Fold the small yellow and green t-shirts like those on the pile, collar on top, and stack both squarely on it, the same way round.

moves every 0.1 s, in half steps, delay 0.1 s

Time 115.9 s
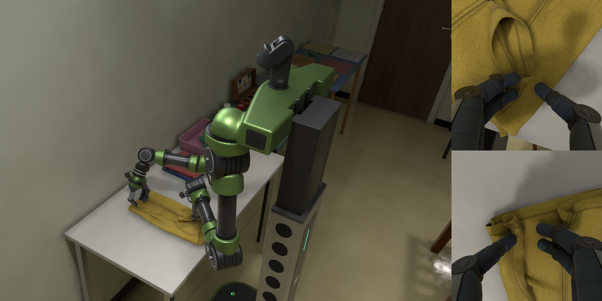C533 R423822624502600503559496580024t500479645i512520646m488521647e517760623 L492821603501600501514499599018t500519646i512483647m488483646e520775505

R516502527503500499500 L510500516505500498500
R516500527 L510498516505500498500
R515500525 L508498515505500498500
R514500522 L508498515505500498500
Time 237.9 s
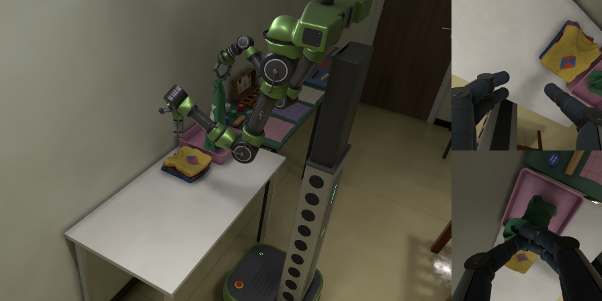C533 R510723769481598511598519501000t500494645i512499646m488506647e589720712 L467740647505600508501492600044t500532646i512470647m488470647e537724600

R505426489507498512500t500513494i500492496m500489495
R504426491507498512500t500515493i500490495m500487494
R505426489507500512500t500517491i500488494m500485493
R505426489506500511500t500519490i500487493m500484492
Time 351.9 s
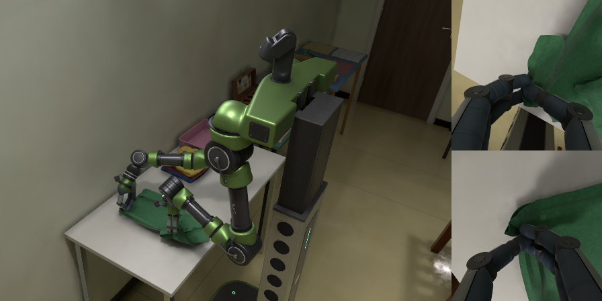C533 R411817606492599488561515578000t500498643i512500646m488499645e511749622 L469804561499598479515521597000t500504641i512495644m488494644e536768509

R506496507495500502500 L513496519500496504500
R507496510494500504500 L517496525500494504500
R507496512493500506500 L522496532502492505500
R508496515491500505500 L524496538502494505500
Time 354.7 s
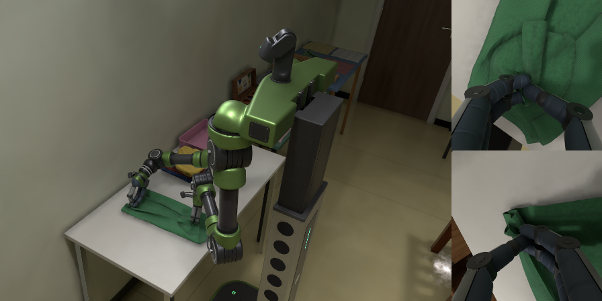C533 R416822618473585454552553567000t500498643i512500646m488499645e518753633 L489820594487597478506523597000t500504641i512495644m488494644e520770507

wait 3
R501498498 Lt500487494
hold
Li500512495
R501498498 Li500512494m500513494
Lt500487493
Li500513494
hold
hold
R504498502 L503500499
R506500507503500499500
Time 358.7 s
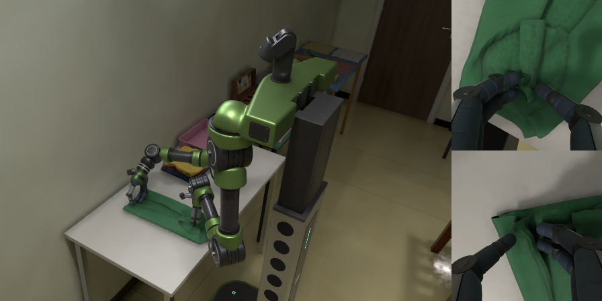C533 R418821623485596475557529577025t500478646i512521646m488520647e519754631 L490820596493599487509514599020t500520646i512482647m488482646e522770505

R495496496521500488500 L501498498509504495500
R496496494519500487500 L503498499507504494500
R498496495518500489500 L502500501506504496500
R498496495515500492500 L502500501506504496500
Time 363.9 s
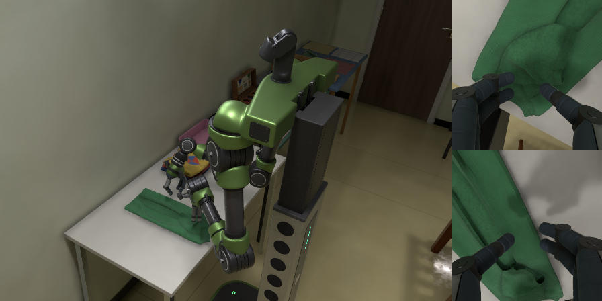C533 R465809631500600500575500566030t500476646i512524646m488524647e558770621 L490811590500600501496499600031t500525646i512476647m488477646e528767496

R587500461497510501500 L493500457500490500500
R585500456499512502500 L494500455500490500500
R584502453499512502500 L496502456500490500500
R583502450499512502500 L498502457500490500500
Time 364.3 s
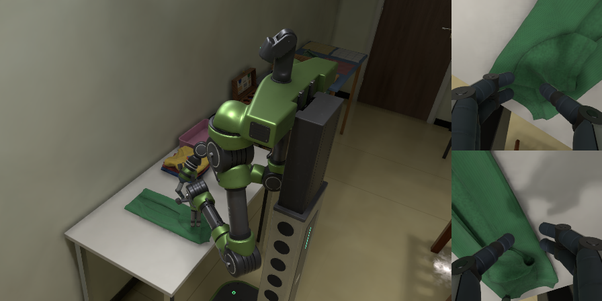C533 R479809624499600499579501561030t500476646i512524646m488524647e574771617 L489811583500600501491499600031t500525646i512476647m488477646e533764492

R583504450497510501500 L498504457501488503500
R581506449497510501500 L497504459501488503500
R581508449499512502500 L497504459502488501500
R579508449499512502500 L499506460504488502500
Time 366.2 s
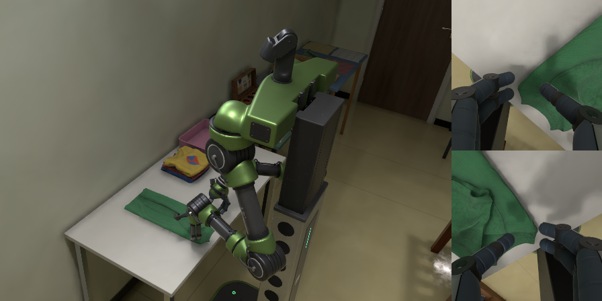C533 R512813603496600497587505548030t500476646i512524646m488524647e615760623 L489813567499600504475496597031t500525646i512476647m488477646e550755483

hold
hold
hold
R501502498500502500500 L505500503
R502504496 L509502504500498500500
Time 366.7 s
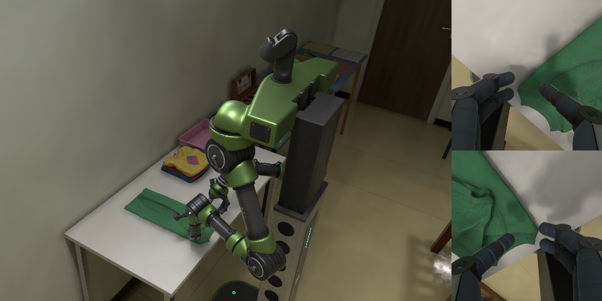C533 R512813603496600497587505548030t500476646i512524646m488524647e615761623 L488813567499600504475496597031t500525646i512476647m488477646e550755483

R504510495502504501500 L516508508
R505514494502504501500 L522512510
R506520492502506501500 L527518513502498501500
R506524492 L528522515
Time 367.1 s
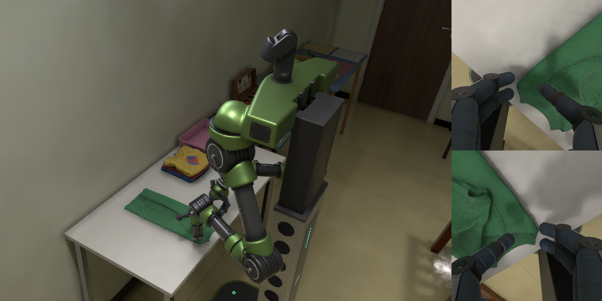C533 R512815602496600498588505546030t500476646i512524646m488524647e615760624 L491815568499600504474496596031t500525646i512476647m488477646e548755480

R506530492500504500500 L525530514500498500500
R505534494 L519534511
R503536495 L514536509
R502534496 L508534506
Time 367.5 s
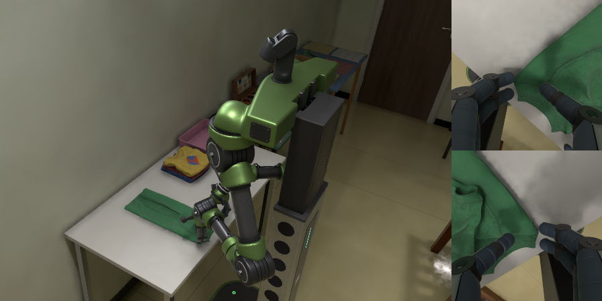C533 R513820601496600498589504544030t500476646i512524646m488524647e615760627 L495820570499600504473496596031t500525646i512476647m488477646e541755476

R501528498 L505528504
R501520498 L503520504
L502512501
R500506500
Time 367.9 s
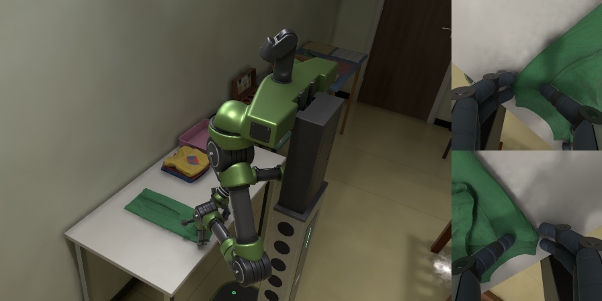C533 R513824601496600498589504544030t500476646i512524646m488524647e615760627 L496824571499600504473496596031t500525646i512476647m488477646e539756476

hold
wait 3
L500500500
R500502500 L500502500
R500504500 L500504500
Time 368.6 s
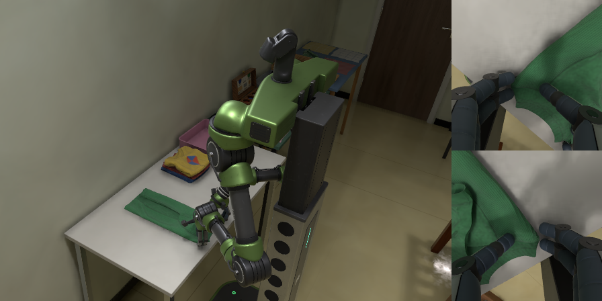C533 R513825601496600498589505544030t500476646i512524646m488524647e615760627 L496825571499600504473496596031t500525646i512476647m488477646e538756476

R500506500
R500506500 L500504500
R500508500t500499500
hold
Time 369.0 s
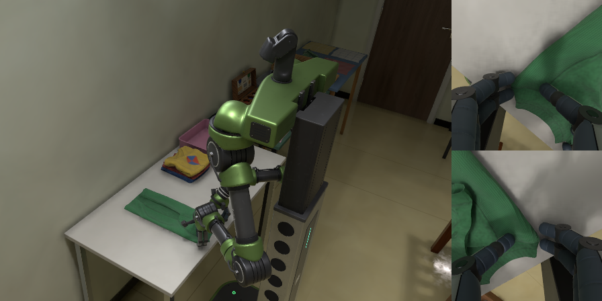C533 R513825601495600498589505544030t500476645i512524646m488524647e615760627 L496825571499600504473495596031t500525646i512476647m488477646e538756476

R502506501 L500502500
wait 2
Rt500498501
R502506501501500498500 L500502500t500499500
hold
Rt500498501 L500504500
R500504500
L500504500
Rt500497501m500500501
R502506501
hold
Lt500501500
hold
R500506500
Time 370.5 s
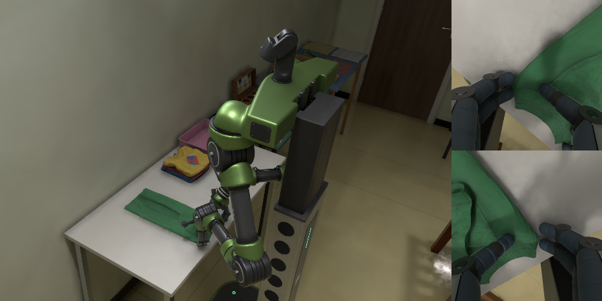C533 R513825601496600498589505544030t500475646i512524646m488523647e615760627 L496826571498600505473495596031t500524645i512477647m488477646e538756476

Rm500501500
Rt500503500i500497500m500495500 Lt500497500i500504500m500504500
Rt500505500i500496500 L500504500t500496500i500505500
Rt500505500m500495500 Li500505500m500504500
Rt500505500i500496500m500494500 Lt500496500i500505500m500505500
Rt500505500i500496500m500495500 Lt500496500i500505500
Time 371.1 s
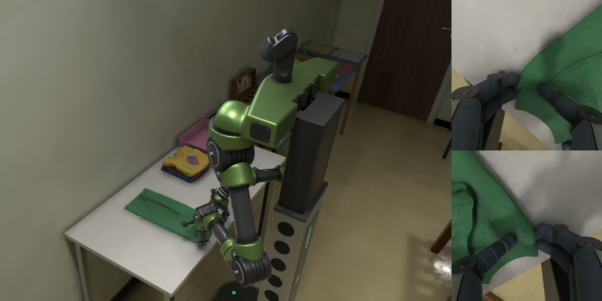C533 R513825600495600498589505544023t500479645i512520646m488518647e615760627 L496826571498600505473495596024t500522645i512481647m488481646e538756476

Rt500505500i500496500m500494500 L501506498i500505500m500505500
Rt500499500i500496501m500494500 Lt500496500i500505500m500505500
Rt500499500i500496501m500494500 Lt500496500i500505500m500505500
Ri500495500m500494500 L499504497t500501500i500505500m500505500
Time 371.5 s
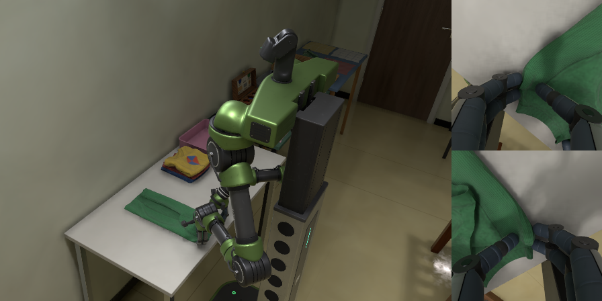C533 R513825600495600498589505544015t500481645i512516647m488512647e615760627 L496826572498600505473495596015t500519645i512487647m488486646e538756476

Ri500494499m500494499 Li500505500m500505500
Ri500494499m500494499 Li500505500m500505500
Ri500495500m500494499 L501506498i500506500m500505500
Ri500496500m500495500 Lt500501501i500506500m500505500
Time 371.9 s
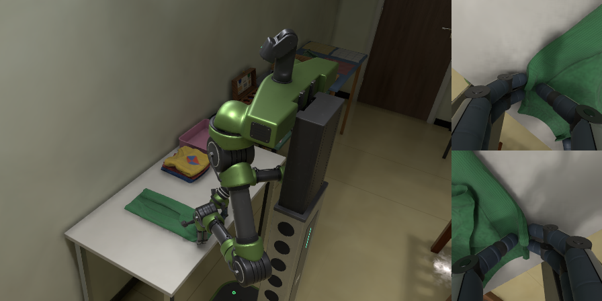C533 R513825600495600498589505544010t500480645i512509646m488506647e615760627 L496826571499600505473495596011t500520645i512493647m488492647e538756476

Ri500496500m500495500 Li500506500m500505500
Ri500495500 Lm500505500
Ri500495500 Lt500497499i500504498m500503498
Ri500495500 Lt500488496i500510495m500509495
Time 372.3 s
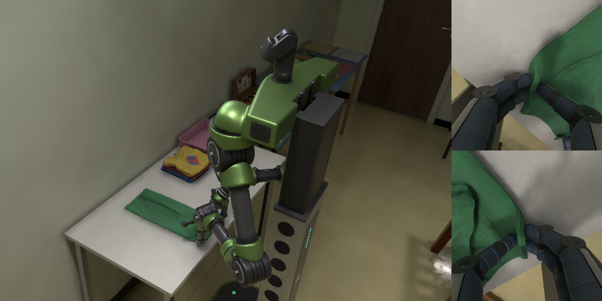C533 R513825600495600498589505544006t500480645i512505647m488502647e615760627 L496826571498600505473495596005t500520645i512498647m488497647e538756476

Rt500505498i500497498m500495497 L499504497t500480491i500515491m500514492
Rt500514495i500491495m500488494 Lt500478490i500515491m500515492
Rt500522491i500486492m500482491 L499504497t500479491
Rt500521491i500487492m500484491 Lm500513493
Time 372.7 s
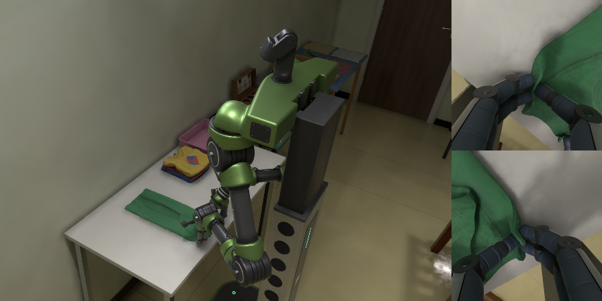C533 R513826600496600498589505544000t500485644i512500645m488497645e615760627 L496826571499600505473495596000t500517644i512501646m488501644e538756476

R502504501 L501506498
R502506501i500486493
Rm500490494
hold
hold
hold
R502506501
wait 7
Ri500485492
hold
hold
hold
hold
hold
R502500501 L498498499
R501490503 L498490499
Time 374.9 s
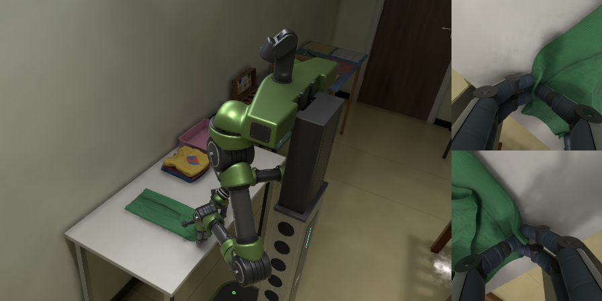C533 R513826600495600498589505544000t500487643i512501645m488493643e615760627 L496826571498600505473495596000t500517644i512500646m488501644e538756476

R498474504502500496500 L497474501496498500500
R496460505504500497500 L494458504i500516491
R491446505504502495500 L490446507496498500500
R487440505 L488440507494500499500
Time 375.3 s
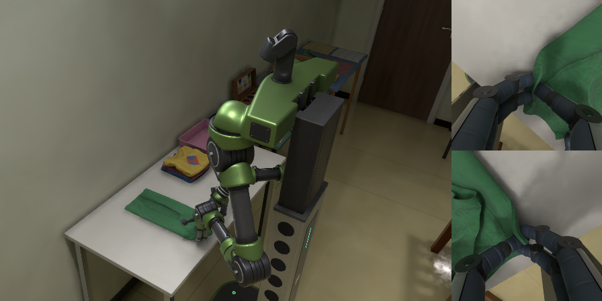C533 R513822601497600499589503545000t500487643i512501645m488493643e614760627 L495822571499600503472496596000t500517644i512500646m488501644e538756476

R481434509503502495500 L484436510494500499500
R480434510501502494500 L481434513495498497500
R476436513499504493500 L476436513495498496500
R471438515498504495500 L473438516496498494500
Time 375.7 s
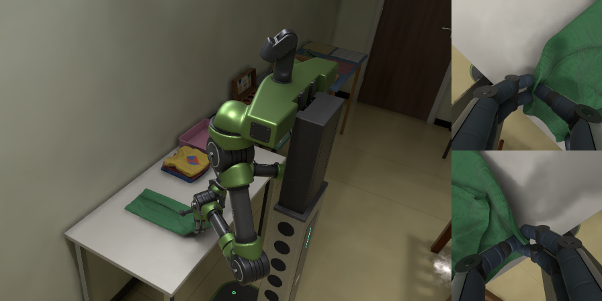C533 R510812602499600501590500543000t500487643i512501645m488493643e611762625 L493812573499600500472500596000t500517644i512500646m488501644e538758479

R467442518496504494500 L467442518496498494500
R463444522496506494500 L464444521494496493500
R458448524495506491500 L459448523494496493500
R455452525496506489500 L456452524493496490500
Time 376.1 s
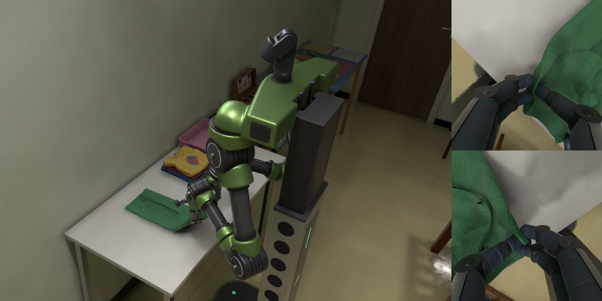C533 R505802605503600499591498541000t500487643i512501645m488493643e603766621 L488802576503600498470503595000t500517644i512500646m488501644e537762489

R451458526496508489500 L452458526493496490500
R450462527496508489500 L450462527493496490500
R446466530494508489500 L447466528493494490500
R445468532494508489500 L446468530493494490500
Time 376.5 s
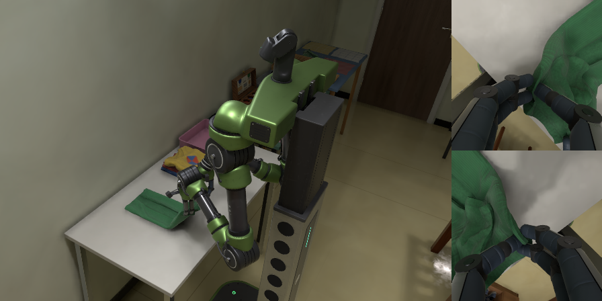C533 R497795609509600496593493537000t500487643i512501645m488493643e589770618 L480794580508600495468508595000t500517644i512500646m488501644e531768503

R444472531494508489500 L445472532493494490500
R443476533496508489500 L444476531492496489500
R443480533496508489500 L442480530492494489500
R442486535494510489500 L441486532492494489500
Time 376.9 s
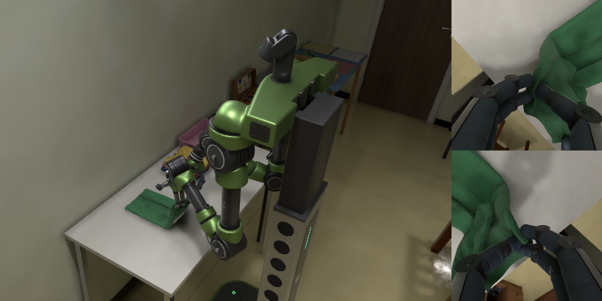C533 R488790614515599492594488533000t500487643i512501645m488493643e572771618 L471790585515599491466514593000t500517644i512500646m488501644e521771517

R442492535495510487500 L441492532492494489500
R440498534495510487500 L443498533492496489500
R440504534497510488500 L441504532492494489500
R441508532497508488500 L441508532493494490500
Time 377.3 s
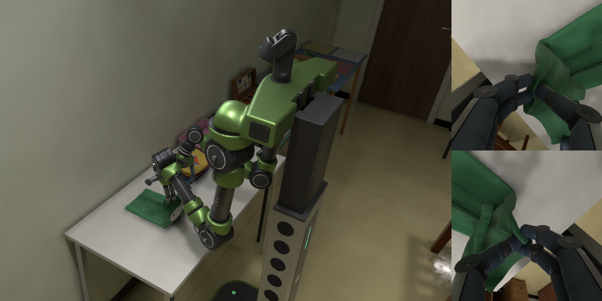C533 R477788620522597488594482528000t500487643i512501645m488493643e558770620 L461788590521597487464521591000t500517644i512500646m488501644e510771528

R443512533496508489500 L443512533493494490500
R443514533494508489500 L444514531493496490500
R443518533496510489500 L444518529492496489500
R445522532497510488500 L446522530492496489500
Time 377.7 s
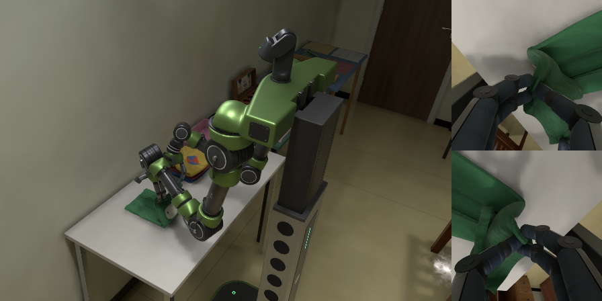C533 R467790626529594484594476524000t500487643i512501645m488493643e546768623 L451790596528594483463527589000t500517644i512500646m488501644e500769537

R448530531497508488500 L447530528493494492500
R452536528496506489500 L450536527493494492500
R455542525498506490500 L456542524494496493500
R458548524499506493500 L461546522494496493500
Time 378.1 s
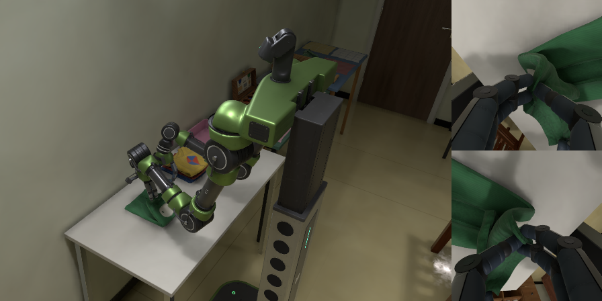C533 R458795631535592480593469520000t500487643i512501645m488493643e536764626 L442795601534592479462534586000t500517644i512500646m488501644e491766544

R464552521499506493500 L465552519495498496500
R469556519498504495500 L470556517495498496500
R475560515500504496500 L474560514497498496500
R481562513500504496500 L480562510497498496500
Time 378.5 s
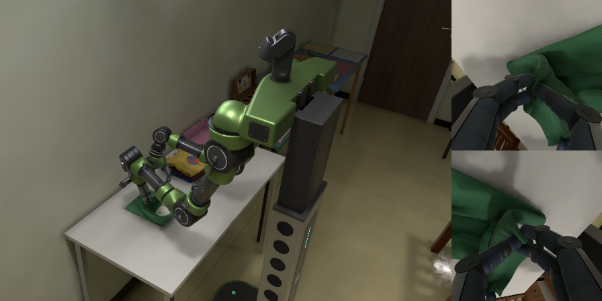C533 R451804635539589478592464518000t500487643i512501645m488493643e529761629 L435804604539589477462538584000t500516644i512500646m488501644e486763548

R485558508 L485558508498498499500
R490552507 L489554506
R494542504500502500500 L494542504
R496532503 L497530501
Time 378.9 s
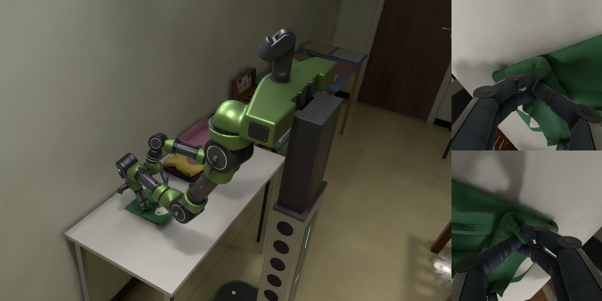C533 R448814637541588477591462516000t500487643i512501645m488493643e525759630 L432814606540588476462540583000t500516644i512500646m488501644e483761550

R500518500500500500500 L500518500500500500500
hold
hold
hold
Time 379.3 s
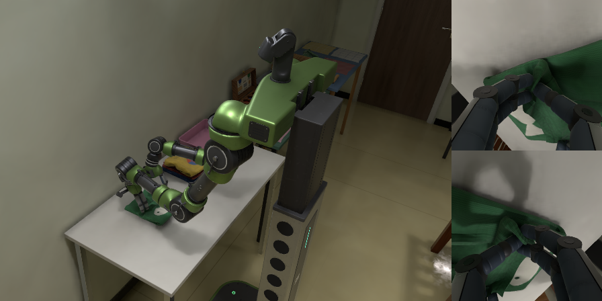C533 R448818637541588477591462516000t500487643i512501645m488493643e524758630 L431818606540588476462540583000t500516644i512500646m488501644e482761550

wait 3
L504498497
R504498500
hold
L503498499
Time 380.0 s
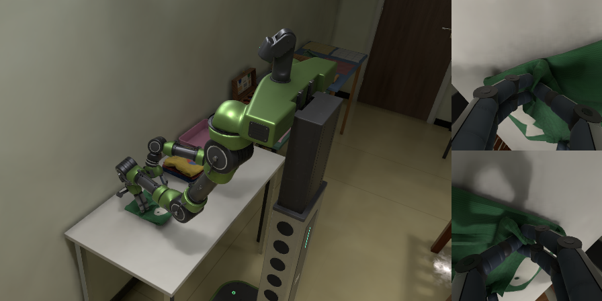C533 R448818637541588477591462516000t500487643i512501645m488493643e525758630 L431818606540588476462540583000t500516644i512500646m488501644e482761550

hold
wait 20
R499498502 L500498500
R496496503 L496496503
R491494505 L493492506
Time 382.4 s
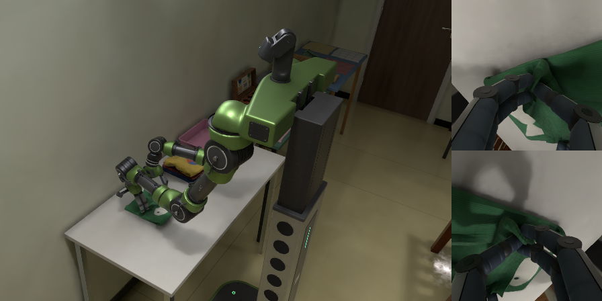C533 R448818637541588477591462516000t500487643i512501645m488493643e525758630 L431818606540588476462540583000t500516644i512500646m488501644e482761550

R489494506499500502500 L489490508
R490494507 L490492507
R493494506 L491492505
R496494505
